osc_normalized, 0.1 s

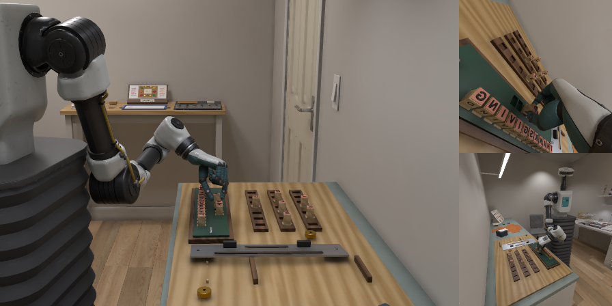R 375 -396 66, -36 -22 -91, 22 -96 15, 5, tips 15 32 124, 16 60 125, 7 45 63, -10 42 56, -22 41 51. Base. Camera -928 -672 546, 95 18 -26, 18 -98 1

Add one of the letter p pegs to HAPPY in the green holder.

[-0.009, -0.009, -0.007, 0.072, -0.060, 0.007, 1.00, 0.000, 0.000, 0.000, 0.000, 0.000, 0.000, 0.000, 0.000, 0.000, 0.000, 0.000, 0.000, 0.000, 0.000, 0.000, 0.000, 0.000, 0.000]
